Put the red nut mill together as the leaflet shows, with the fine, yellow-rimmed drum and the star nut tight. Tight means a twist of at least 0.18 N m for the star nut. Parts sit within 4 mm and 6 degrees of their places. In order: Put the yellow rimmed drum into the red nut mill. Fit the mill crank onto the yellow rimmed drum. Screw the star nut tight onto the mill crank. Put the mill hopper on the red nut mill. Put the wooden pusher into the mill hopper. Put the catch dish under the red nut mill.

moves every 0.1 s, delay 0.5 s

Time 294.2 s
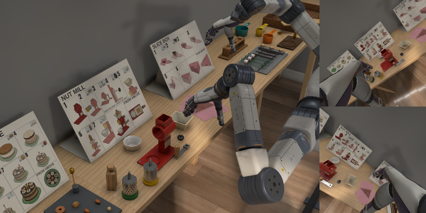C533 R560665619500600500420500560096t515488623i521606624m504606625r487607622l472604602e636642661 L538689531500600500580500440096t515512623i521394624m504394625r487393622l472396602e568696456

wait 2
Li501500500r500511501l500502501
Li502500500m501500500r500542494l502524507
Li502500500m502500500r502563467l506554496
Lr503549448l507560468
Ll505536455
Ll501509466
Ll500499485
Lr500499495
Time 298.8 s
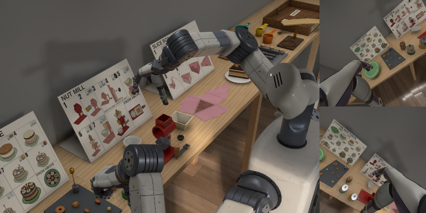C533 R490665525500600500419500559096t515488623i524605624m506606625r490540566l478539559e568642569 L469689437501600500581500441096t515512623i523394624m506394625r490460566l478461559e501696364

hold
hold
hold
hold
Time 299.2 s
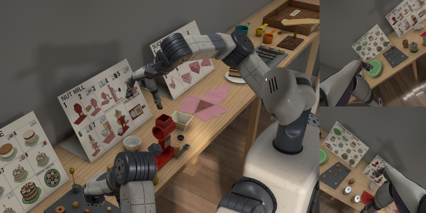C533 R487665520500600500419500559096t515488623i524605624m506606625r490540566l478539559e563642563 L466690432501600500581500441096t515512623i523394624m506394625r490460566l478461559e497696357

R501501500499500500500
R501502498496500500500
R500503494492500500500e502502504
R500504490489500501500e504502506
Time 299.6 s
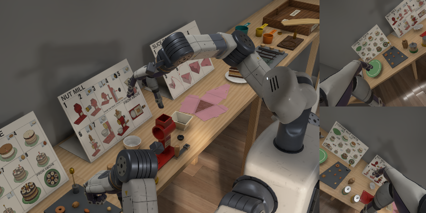C533 R488665521500600500419500559096t515488623i524605624m506606625r490540566l478539559e564642563 L466689433500600500581500441096t515512623i523394624m506394625r490460566l478461559e497696358

R501505487485500501500e505503508
R502505485481501500500e506505511
R504504482477502499500e507506512
R505502479473502499500e508507514
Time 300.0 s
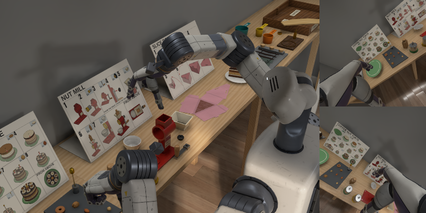C533 R488666520500600496419502559096t515488623i524605624m506606625r490540566l478539559e563643564 L466689433500600500581500441096t515512623i523394624m506394625r490460566l478461559e497696358

R506499476469504498500e509509516
R508494475466505496500e510509517
R510488474462507494500e511511518
R510481476458509492500e513512519
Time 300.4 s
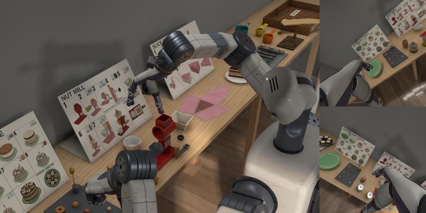C533 R488668514499597474420515558096t515488623i524605624m506606625r490540566l478539559e565644567 L466689433500600500581500441096t515512623i523394624m506394625r490460566l478461559e497696358

R510474479455511490500e514514520
R510467484453512487500e516514520
R509460491450513483500e517515520
R506454501447515480500e518517520
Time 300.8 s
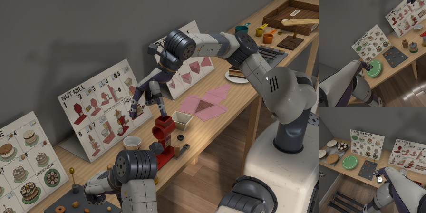C533 R491666502499576435424541550096t515488623i524605624m506606625r490540566l478539559e569647572 L466689433500600500581500441096t515512623i523394624m506394625r490460566l478461559e497696358

R502451512445516477500e520518521
R498451525443516473500e521519520
R494454538442515470500e522519519
R490461550441515468500e523520518
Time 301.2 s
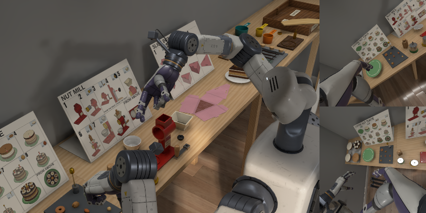C533 R494653492492524403439576523096t515488623i524605624m506606625r490540566l478539559e574652580 L466689433500600500581500441096t515512623i523394624m506394625r490460566l478461559e497696358

R486470561440514466500e524520517
R484482571438514464500e526521516
R484497578438514463500e526521514
R486512581438513464500e528520513
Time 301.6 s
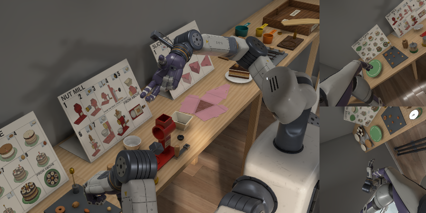C533 R494630499466456417467588466096t515488623i524605624m506606625r490540566l478539559e583658588 L466689433500600500581500441096t515512623i523394624m506394625r490460566l478461559e497696358

R489527584437514465500
R493541584438516465500
R499551581440518467500
R506556576443520470500
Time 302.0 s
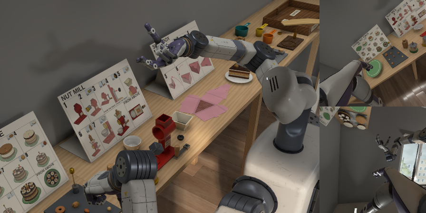C533 R487619527427435480487543411096t515488623i524605624m506606625r490540566l478539559e593665594 L466689433500600500581500441096t515512623i523394624m506394625r490460566l478461559e497696358

R513557569449522473500e522517505
R520556562455523476500
R525555556459524477500
R530551550464524479500e516508501
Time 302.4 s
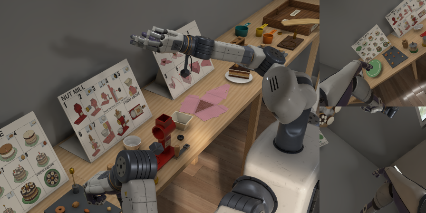C533 R483633563408487536470467411096t515488623i524605624m506606625r490540566l478539559e604673599 L466689433500600500581500441096t515512623i523394624m506394625r490460566l478461559e497696358

R533545543469523481500e513510501
R535541537472522482500e513510501
R535537531475520483500e509506500
R535533525478518484500e510506500
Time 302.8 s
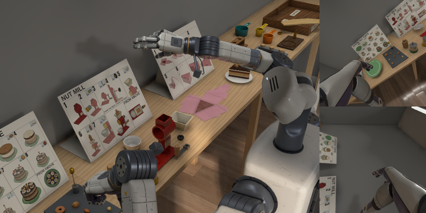C533 R491659591428549549432438462096t515488623i524605624m506606625r490540566l478539559e614679600 L466689433500600500581500441096t515512623i523394624m506394625r490460566l478461559e497696358

R534529520481517485500e508506500
R533524515483515486500e506505500
R531521511485514488500
R528517508487512489500
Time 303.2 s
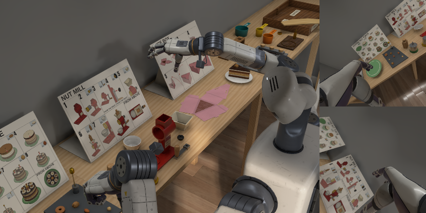C533 R506678607459584536413452513096t515488623i524605624m506606625r490540566l478539559e620683601 L466689433500600500581500441096t515512623i523394624m506394625r490460566l478461559e497696358

R524514505489510490500
R520511504491508492500
R516509502493506494500
R511506501495504496500
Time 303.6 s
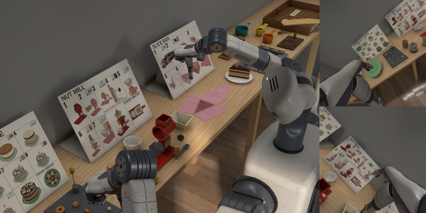C533 R521690614483597518413477543096t515488623i524605624m506606625r490540566l478539559e624686600 L466689433500600500581500441096t515512623i523394624m506394625r490460566l478461559e497696358

R506503501497502497500e500502500
R503501500e499502500
Re499502500
hold
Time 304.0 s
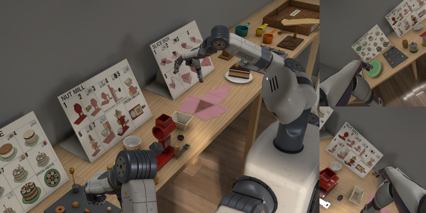C533 R531696615496600504418495557096t515488623i524605624m506606625r490540566l478539559e627686600 L466689433500600500581500441096t515512623i523394624m506394625r490460566l478461559e497696358

hold
hold
R493505489500499500500t500509501i500487501m500491500 L499500500507500497500t500491501i500508501m500509500
R485510475500497500500t500512501i500485501m500488500 L497500501514501493500t500488501m500512500
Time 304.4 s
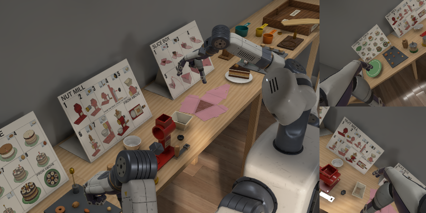C533 R533697615500600500419500559096t515488623i524605624m506606625r490540566l478539559e627686600 L466689433500600500581500441096t515512623i523394624m506394625r490460566l478461559e497696358

R476517458500495500500t500513501m500488500 L493499504523502487500t500493501i500507501m500510500
R470521447500494500500t500505500m500495500 L489499508529502483500t500496500i501505500
R467524442500495500500m501500500 L487499514532503481500t500495501i500503500
R467524441500495500500t500507500i500496500m500497500r500500499e464503500 L486500519532504481500t500485501i500506501m500505500r500500498l501499498
R468525442499495500500t500502500i500499500r499500500e461503498 L485500522531506480500t500496500i500501500m500503500r499500500l501500500
